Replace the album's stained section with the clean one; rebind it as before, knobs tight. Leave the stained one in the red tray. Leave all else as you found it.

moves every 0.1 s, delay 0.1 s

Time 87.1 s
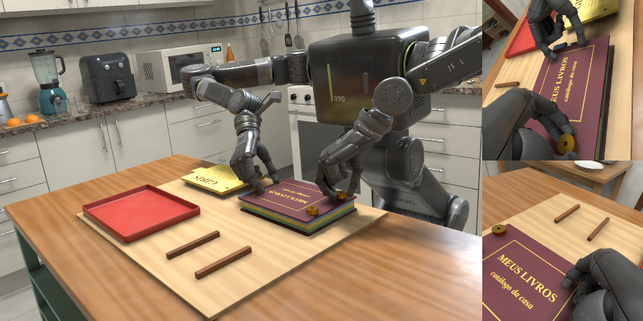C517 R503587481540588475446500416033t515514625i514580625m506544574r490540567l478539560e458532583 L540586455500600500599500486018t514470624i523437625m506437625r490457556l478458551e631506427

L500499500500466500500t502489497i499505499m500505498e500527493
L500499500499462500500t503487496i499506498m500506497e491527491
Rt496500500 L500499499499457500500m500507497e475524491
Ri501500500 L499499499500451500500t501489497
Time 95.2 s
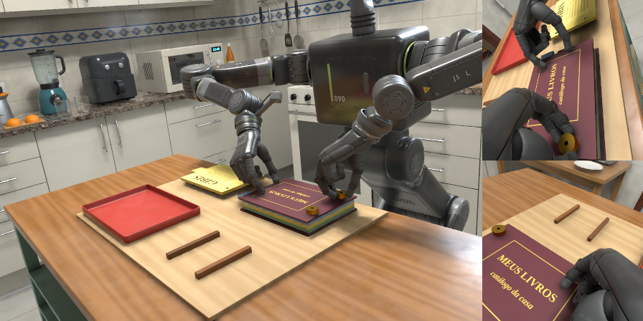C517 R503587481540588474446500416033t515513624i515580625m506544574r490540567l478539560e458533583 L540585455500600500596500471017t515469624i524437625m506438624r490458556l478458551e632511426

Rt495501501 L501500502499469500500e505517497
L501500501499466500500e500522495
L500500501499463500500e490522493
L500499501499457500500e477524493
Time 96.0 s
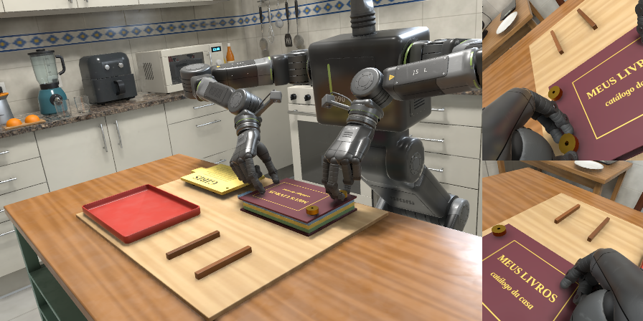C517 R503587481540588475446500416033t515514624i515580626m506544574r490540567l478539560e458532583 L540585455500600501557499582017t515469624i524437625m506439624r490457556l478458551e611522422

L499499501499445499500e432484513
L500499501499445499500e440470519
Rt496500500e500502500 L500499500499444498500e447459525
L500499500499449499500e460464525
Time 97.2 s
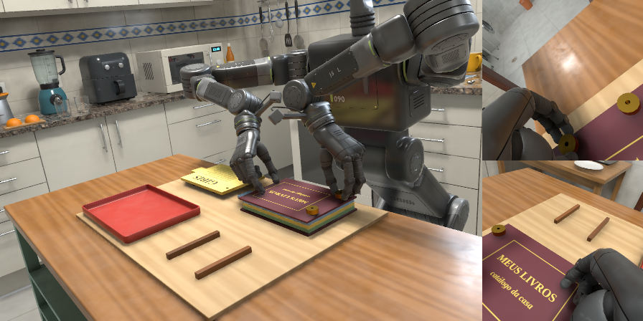C517 R502587481540588474446500416033t516514624i515580626m506544574r490540567l478539560e458532583 L539585455500600500440500580017t515470624i523437625m506439624r490457556l478458551e580505434

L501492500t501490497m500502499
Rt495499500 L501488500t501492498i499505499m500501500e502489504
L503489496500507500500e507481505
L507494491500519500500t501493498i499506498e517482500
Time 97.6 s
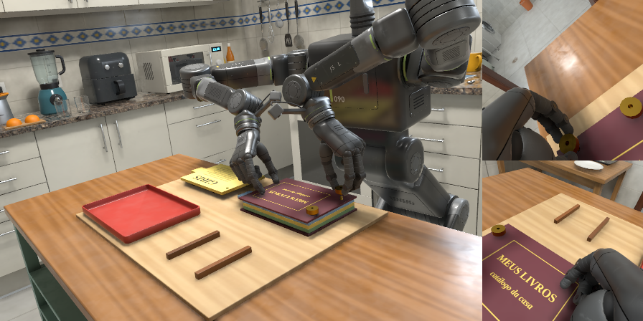C517 R502587481540588474446500416033t516514624i515580626m506544574r490540567l478539560e458532583 L540582454500600500443500582017t514469624i523437625m506438625r490457556l478458551e581500435

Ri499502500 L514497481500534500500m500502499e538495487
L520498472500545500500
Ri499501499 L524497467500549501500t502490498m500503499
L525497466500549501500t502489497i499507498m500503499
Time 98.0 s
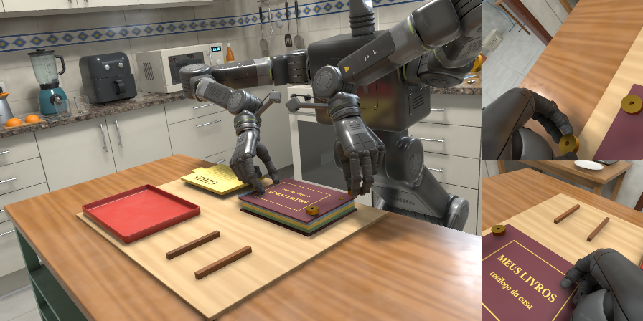C517 R502587481540588474446500416033t516514625i515580625m506544574r490540567l478539560e458532582 L546581445500600500490500600017t514470624i523437625m506439624r490457556l478458551e596499430

L524499468500547500500t502488497e601526496
Ri500500501 L520503474500543500500t502487497i499509498m500505499
Ri501499501 L516506478500540500500
L511512483499540500500
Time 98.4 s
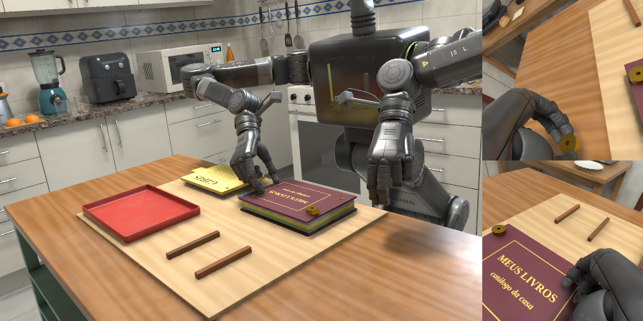C517 R503587481540588475446500416034t515514624i514581625m506544574r490540567l478539560e458532583 L555582433500600501554499584016t514469624i524437625m506439625r490457556l478458551e637509428

L505518491499541500500
L502521497500541500500e528532510
Re500505500 L501519500500540500500e516525507
L500516500500538500500e507514503
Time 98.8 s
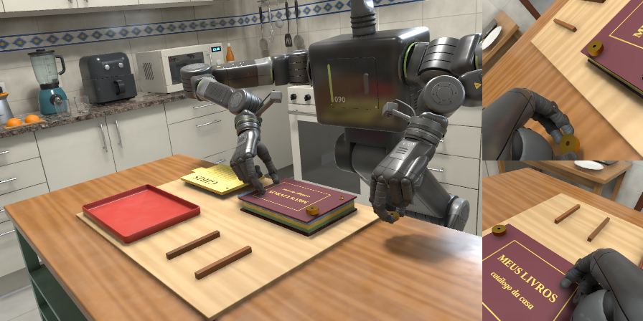C517 R503587481540588475446500416033t515514624i515580626m506544574r490540567l478539560e458532583 L558590429501600501594499534016t514469624i524437625m506439625r490457556l478458551e657527434

Re501504500 L499514500500536500500e498506499
L499512500499534501500e493504496
L499510501499530501500
L499505501500520501500
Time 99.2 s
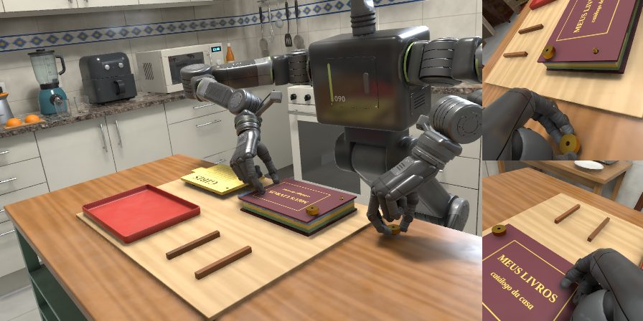C517 R503587481540588475446500416033t515514624i515580626m506544574r490540567l478539560e458533583 L557596429500600500599500485016t514469624i524437625m506439625r490457556l478458551e655529433

hold
Rt497498500 Lt502489497i499508498m500503499
Lt502492498i499507498m500502499
Lt501493498i499505498
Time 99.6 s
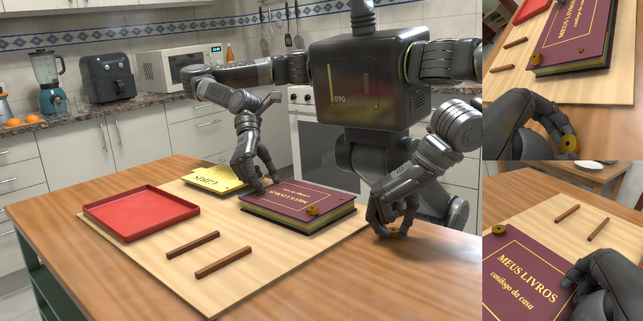C517 R503587481540588475446500416033t515514624i515580626m506544574r490540567l478539560e458533583 L557596429500600500598500478016t515470624i524437626m506439625r490457556l478458551e654529432

Lt500497499i499502499m500501499
Lt499500500i500499500m500499500
Lt500501500i500499500
Rt497499499 Lt500501500i500498500m500498500
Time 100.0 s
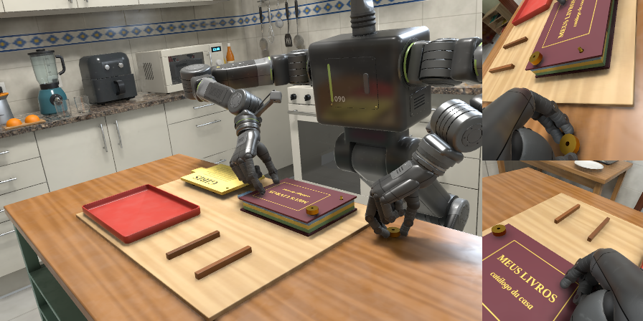C517 R503587481540588475446500416033t515513624i515580626m506544574r490540567l478539560e458533583 L557596429500600500598500478019t514471625i524436625m506438625r490457556l478458551e654529432

Lt500502500i500498500m500497500
Lt500505500i500495500m500494500r500500501l500500501
Lt501508500i500492500m500490500r500500503l500502503
Lr500501503l500501503
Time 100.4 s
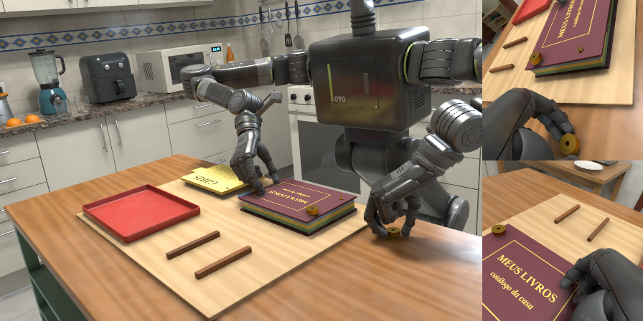C517 R503587481539588474446500416034t515513624i515580626m506544574r490540567l478539560e458533583 L558597429500600500598500478030t514476625i524431625m506432625r490458557l478459552e654529432

Ri499500500 Lr500502507l501502505
Rt496500501 Ll500500503
Lr500500504l500500503
Rt497501501 Lr500500502l500500502
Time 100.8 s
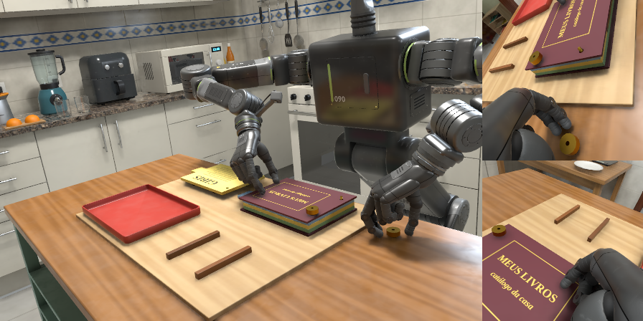C517 R503587481539588474446500416034t515513624i515580626m506544574r490540567l478539560e458533583 L558596429500600500598500479038t515480624i524427625m506427625r490460564l478460557e654529432

Lr500500502
hold
L499497501l501500501
L499495501
Ri501500500 L500491501l500501501
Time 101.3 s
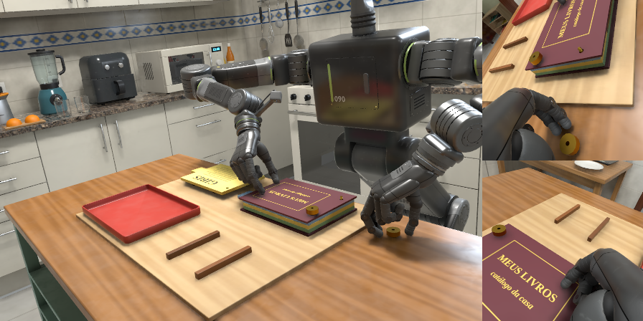C517 R503587481540588475446500416033t515514625i515580626m506544574r490540567l478539560e458533583 L557596429500600500598500479038t515480624i524427625m506427625r490460566l479460559e654529432

L500488500500501500500l500501501
L500486500500510499500
L500485501500522499500
Rt497499500 L497480501500535500500
